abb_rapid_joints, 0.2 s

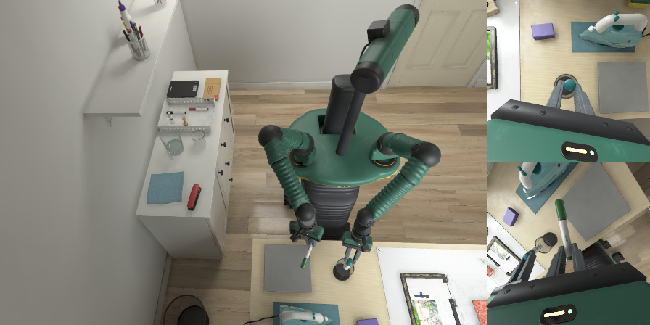R joints 55 39 70 109 147 -53 55, 486 -170 229, 9 19 -98, -47 -86 -21, 16. L joints 9 40 43 109 117 -32 60, 531 3 154, 35 -8 -93, -24 -97 0, 24. Torso joints 671. Base. Camera 956 -348 1544, -55 -9 -83, -5 100 -7
T_ROB_R: MoveAbsJ [55.5,39.0,69.5,109.0,146.8,-52.7,55.0], vmax, fine, tool0;
T_ROB_R: g_MoveTo 15.7;
T_ROB_L: MoveAbsJ [9.4,39.6,43.1,109.2,116.9,-32.5,60.4], vmax, fine, tool0;
T_ROB_L: g_MoveTo 23.6;
Set_torso [670.8];
Set_base [0.0,0.0,0.0];

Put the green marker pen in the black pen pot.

T_ROB_R: MoveAbsJ [56.0,45.6,71.3,103.9,147.0,-58.4,58.5], vmax, fine, tool0;
T_ROB_R: g_MoveTo 0.5;
T_ROB_L: MoveAbsJ [5.5,44.0,37.8,108.2,110.8,-28.6,65.8], vmax, fine, tool0;
T_ROB_L: g_MoveTo 0.0;
Set_base [-0.1,0.0,0.0];
